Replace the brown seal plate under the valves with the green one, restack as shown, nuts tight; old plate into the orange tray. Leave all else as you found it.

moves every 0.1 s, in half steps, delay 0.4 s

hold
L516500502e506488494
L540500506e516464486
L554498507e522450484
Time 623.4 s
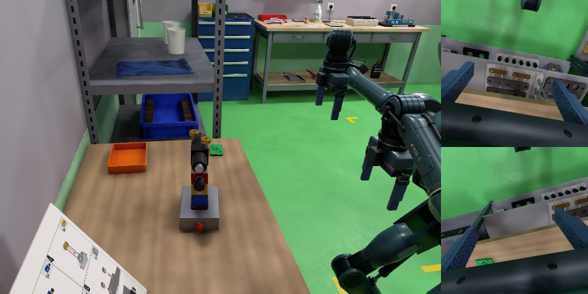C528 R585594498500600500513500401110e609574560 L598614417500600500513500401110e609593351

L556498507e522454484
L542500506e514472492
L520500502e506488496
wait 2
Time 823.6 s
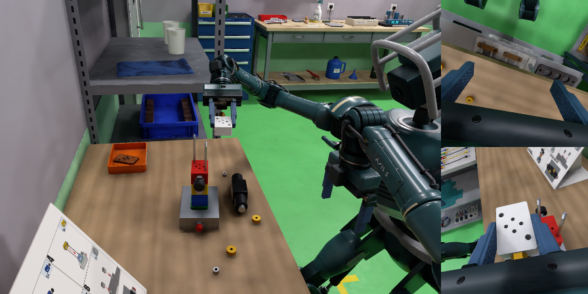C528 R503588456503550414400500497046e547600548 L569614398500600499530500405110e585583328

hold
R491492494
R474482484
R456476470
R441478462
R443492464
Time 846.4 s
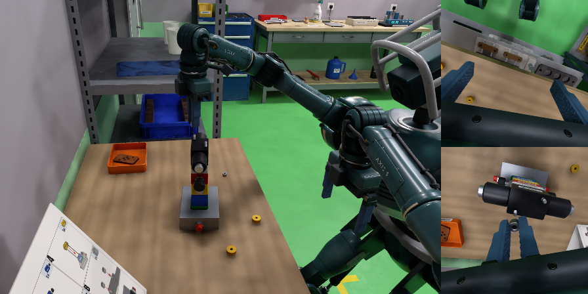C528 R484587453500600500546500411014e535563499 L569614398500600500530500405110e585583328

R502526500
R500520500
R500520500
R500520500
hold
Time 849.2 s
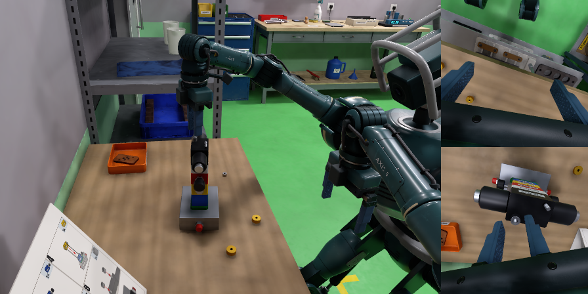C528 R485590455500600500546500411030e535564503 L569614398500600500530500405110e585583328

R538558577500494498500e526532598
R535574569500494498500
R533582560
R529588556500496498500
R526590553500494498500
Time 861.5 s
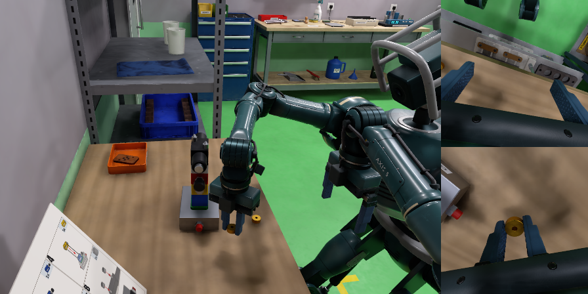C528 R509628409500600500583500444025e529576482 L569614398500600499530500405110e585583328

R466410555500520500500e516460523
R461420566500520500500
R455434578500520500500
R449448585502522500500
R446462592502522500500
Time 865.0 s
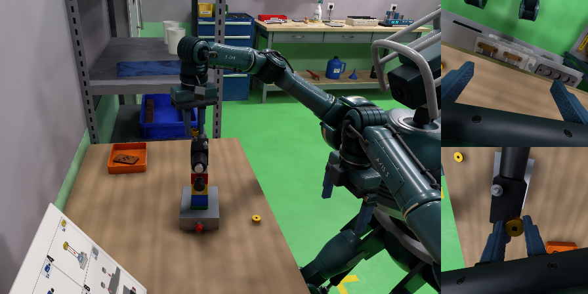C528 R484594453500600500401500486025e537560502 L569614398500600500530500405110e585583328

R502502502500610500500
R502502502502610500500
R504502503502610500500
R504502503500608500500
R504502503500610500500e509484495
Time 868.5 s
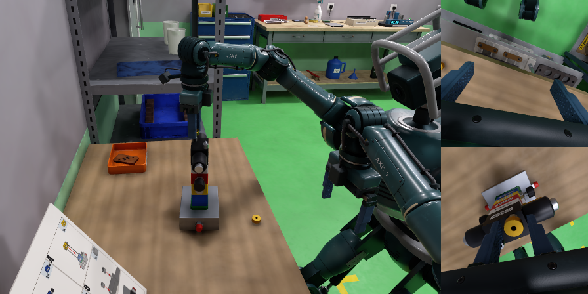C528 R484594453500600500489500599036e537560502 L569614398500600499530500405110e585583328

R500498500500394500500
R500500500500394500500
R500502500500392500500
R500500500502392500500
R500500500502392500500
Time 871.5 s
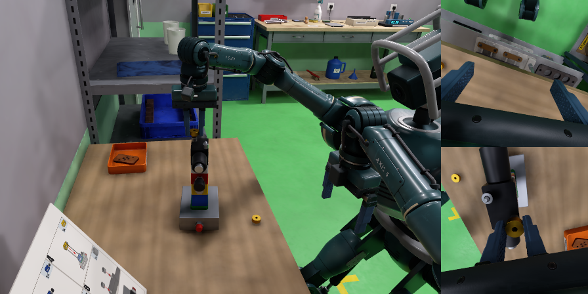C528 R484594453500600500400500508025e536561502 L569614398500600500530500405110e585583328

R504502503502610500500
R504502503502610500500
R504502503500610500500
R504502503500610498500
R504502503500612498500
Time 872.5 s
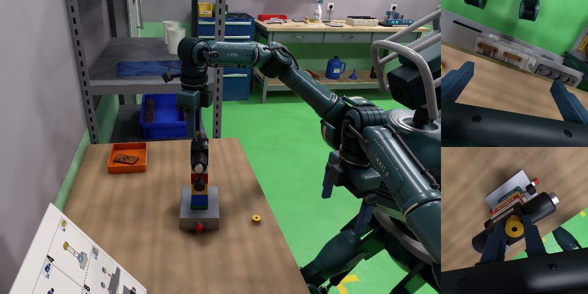C528 R483594453499600499553501585024e540555500 L569614398500600500530500405110e585583328

R502500500500610500500
R502500500500612500500
R502500500500606500500
R502500500500566500500
R502500502500524500500
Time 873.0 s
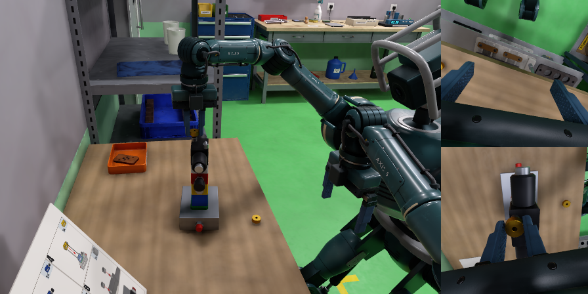C528 R484594453500600500600500500024e541554500 L569614398500600499530500405110e585583328

hold
hold
R502500500500496500515
R502500500500486500512
R500500500500448500500
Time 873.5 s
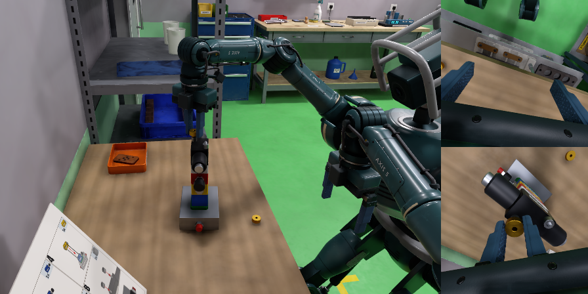C528 R484594453500600500582500443024e542552499 L569614398500600500530500405110e585583328

R498500500500410500500
R498500500500392500500
R500500500500390500500
R500500500500390500500
R500500500500390498500
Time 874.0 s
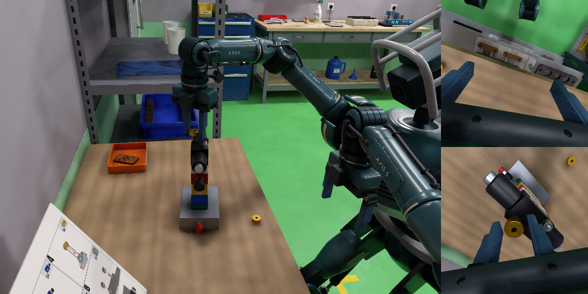C528 R484594453500600500597500475036e541553500 L569614398500600500530500405110e585583328

R500500500500390500500e496508501
R500500500500388500500
R502500500500390500500
R500500500500388500500
R498500500500388500500
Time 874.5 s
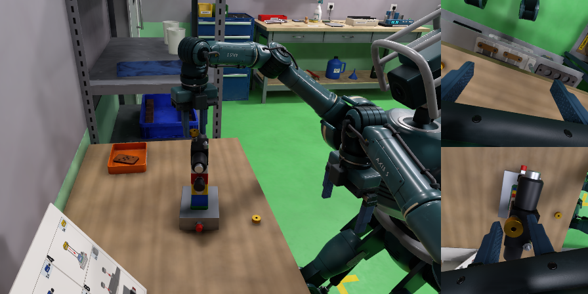C528 R484594453500600500579500562036e539557501 L569614398500600499530500405110e585583328

R500500500500388500500
R500500500500390500500
R500500500500390500500
R500500498500392500500e496504501
R500500498500390500500
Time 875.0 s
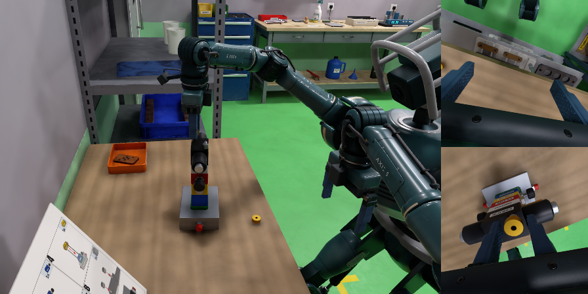C528 R484594453500600500478500598036e537561502 L569614398500600500530500405110e585583328

R500500500500388500500
R500502500500388500500
R500500500500390500500
R500500500502390500500
R500500500500390500500
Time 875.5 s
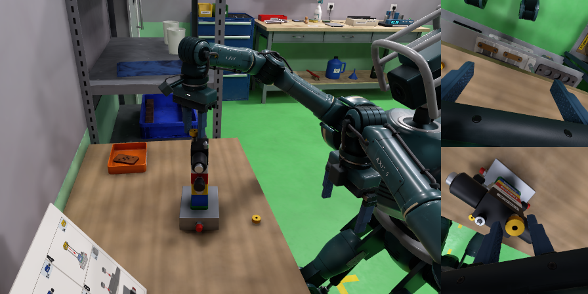C528 R484594453500600500405500533036e535563503 L569614398500600499530500405110e585583328

R500500500500388498500e498504498
R500500500500390498500
R500500498500390500500
R500500500500388500500
R500500502502390500500e502498500
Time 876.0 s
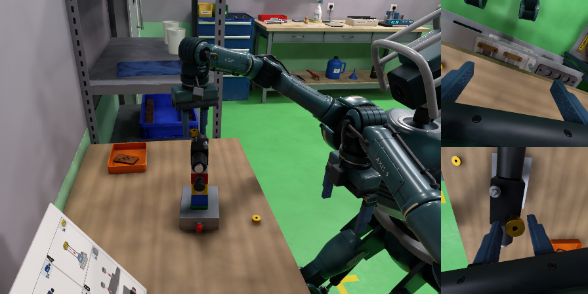C528 R484595453500600499417499444036e534566503 L569614398500600500530500405110e585583328

R500500500502388500500e504492499
R500500498500398500464
R500500500500438500500
R500502502500490500500
R500500500500546500500
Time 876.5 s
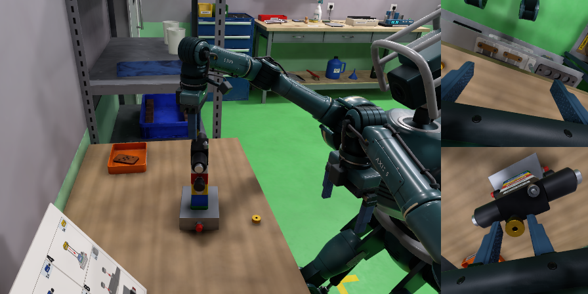C528 R484595453500600500504500400036e533566503 L569614398500600499530500405110e585583328

R500500500500588500500
R500500500500608500500e506488499
R500500500500610500500
R500500500500612500500
R500500502500612500500
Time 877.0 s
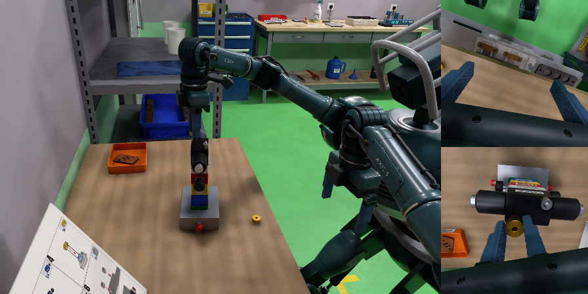C528 R484595453500600500508500400024e533566503 L569614398500600499530500405110e585583328

R500500502500610502500
R500500502500610502500e508486501
R500500502500610502500
R502500502500610502500
R502500502500610500500
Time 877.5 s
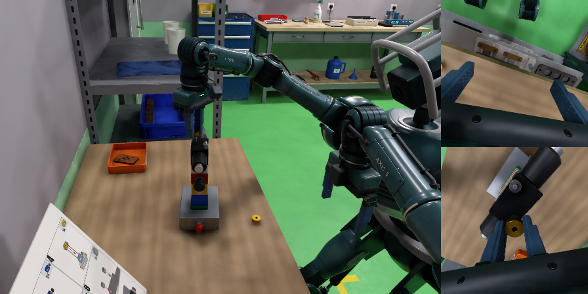C528 R484595453500600500425500433024e535564503 L569614398500600500530500405110e585583328

R502500502500610500500
R502500502500610500500e511484498
R502500502500612500500
R504500503500612500500
R504500503500610500500
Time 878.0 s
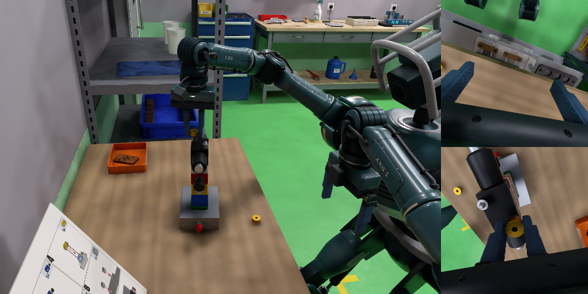C528 R484595453500600500407500538024e536561502 L569614398500600500530500405110e585583328

R504500503502610500500
R504500503502610500500
R504502503500610500500e509484495
R504502503500610500500
R504502501500610500500
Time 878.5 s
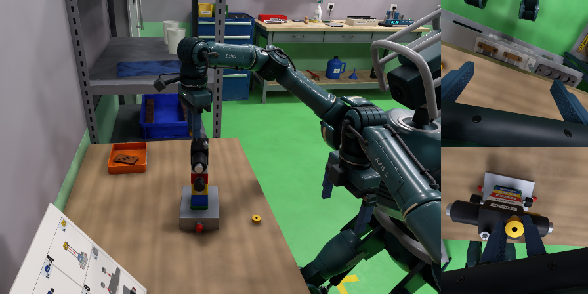C528 R483595453500600499485501599024e538558502 L569614398500600500530500405110e585583328

R504502501500610498500
R504500501500608498500
R504500501500612500500e503494496
R502500500500610500500e498504502
R502500500500612500500
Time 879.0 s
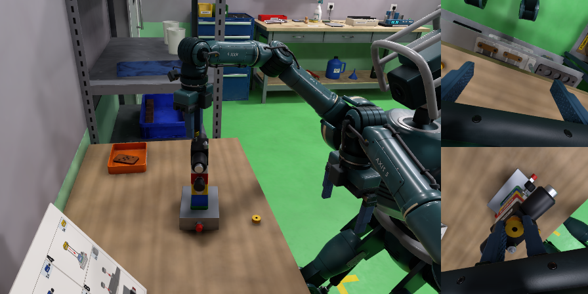C528 R483595453499600500576501565024e541554500 L569614398500600499530500405110e585583328

R502500500500610500500
R502500500500604500500
R502500500500566500500
R502500500500524500500
hold
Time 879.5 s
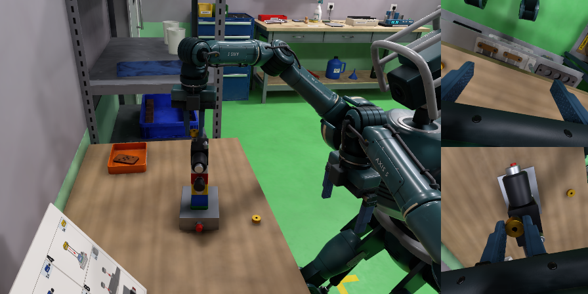C528 R484595453500600500595500469024e541553499 L569614398500600500530500405110e585583328

hold
R500500500500496500515
R500500500500486500512
R500500500500448500500
R500500500500410500500
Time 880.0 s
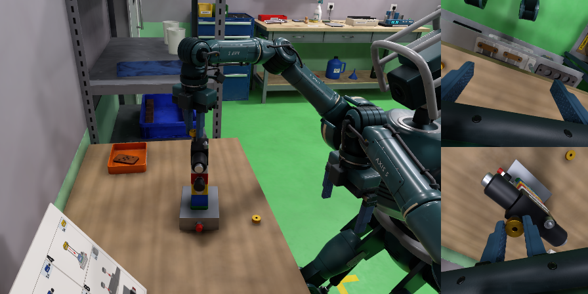C528 R484595453500600500582500443024e542552499 L569614398500600499530500405110e585583328

R500500500500392500500
R500502500500390500500
R500500500500390500500
R500500500500390498500
R500500500500390500500
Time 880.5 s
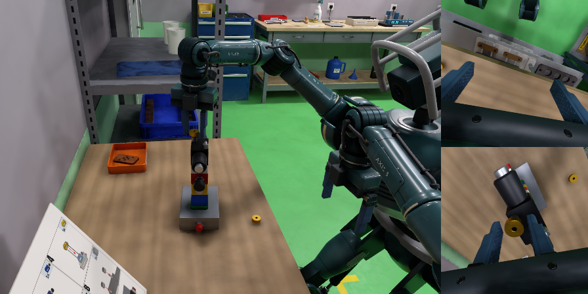C528 R484595453500600500600500495036e540555500 L569614398500600499530500405110e585583328

R500500500500388500500
R500500500500390500500e495506503
R500500500500390500500
R500500500500390500500
R500500500500390500500
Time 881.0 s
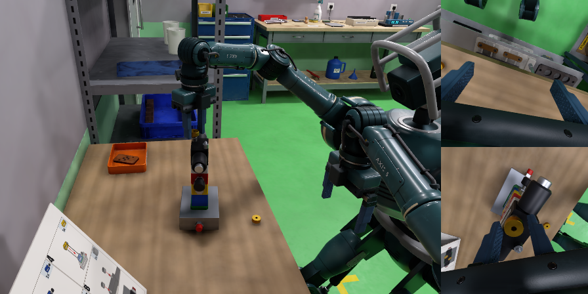C528 R484595453500600500547500588036e538559502 L569614398500600499530500405110e585583328

R500500500500390500500
R500500500500390500500
R500500500500388500500
R500500500500390500500e498506502
R500500500500390500500
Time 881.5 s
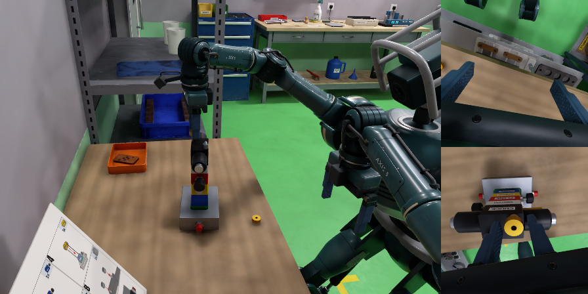C528 R484595453500600500459500591036e536561503 L569614398500600499530500405110e585583328

R500500498500390500500
R500500500500390500500
R500500500502390500500
R500500500502388500500
R500500498500388500500
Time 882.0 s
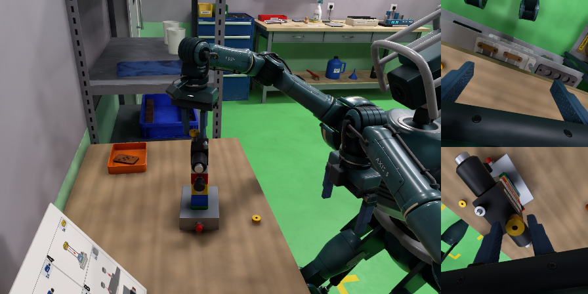C528 R484595453500600499400500503036e535564503 L569614398500600500530500405110e585583328

R500500500500390498500e498504500
R500500500500390498500
R500500500500390500500
R500502500500390500500e504494501
R500500500500388500500
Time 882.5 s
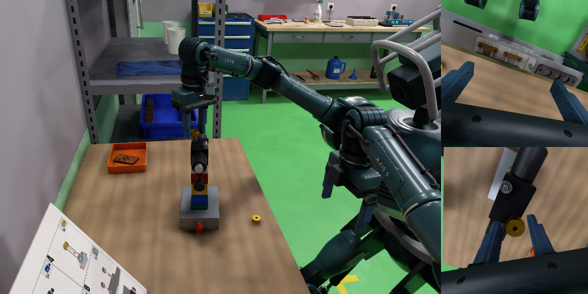C528 R484595453500600500446500416036e533566503 L569614398500600499530500405110e585583328

R500498498500396500464
R500502500502438500500
R500502502500490500500
R500500500500546500500
R500500500500590500500
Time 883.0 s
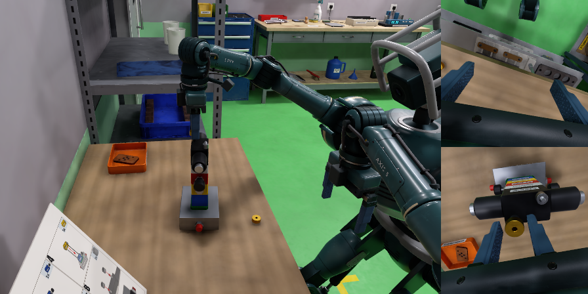C528 R484595453500600500532500405036e533567503 L570614398500600500530500405110e585583328

R500500500500610500500e506488499
R500500500500610500500
R500500500500612500500
R500500500500612500500
R500500502500610502500
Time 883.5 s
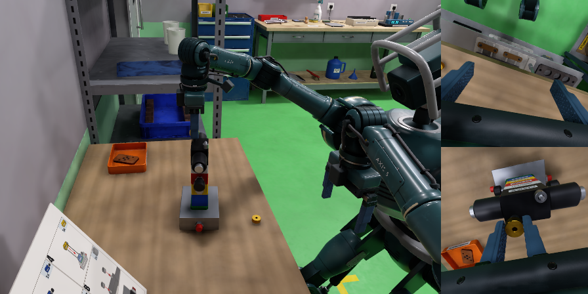C528 R484595453500600500488500401024e534566503 L569614398500600499530500405110e585583328

R500500502500610502500e508486501
R502500502500612502500
R502500502500612500500
R502500502500612500500
R502500502500610500500
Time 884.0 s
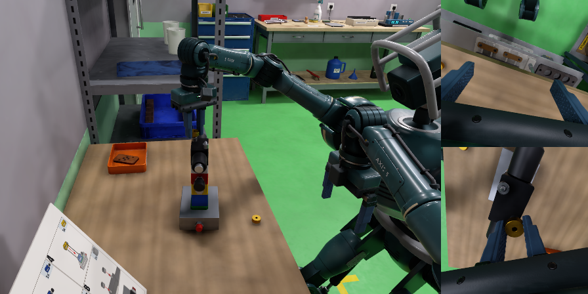C528 R484595453500600500409500458024e535563503 L569614398500600500530500405110e585583328

R502500502500612500500e510484500
R502500502500610500500
R502500502500612500500
R504500503500612500500
R504500503502610500500
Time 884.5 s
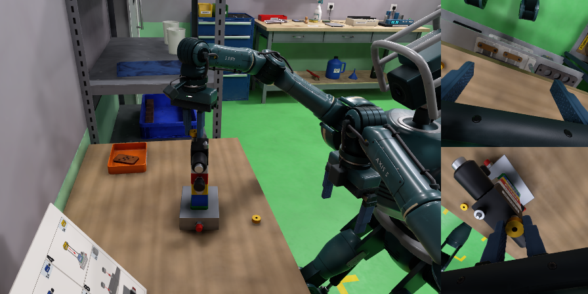C528 R484595453500600500417500556024e536561502 L569614398500600500530500405110e585583328

R504500503502610500500
R504500503502610500500e511484494
R504500503502612500500
R504500501502612500500
R504500501500612500500
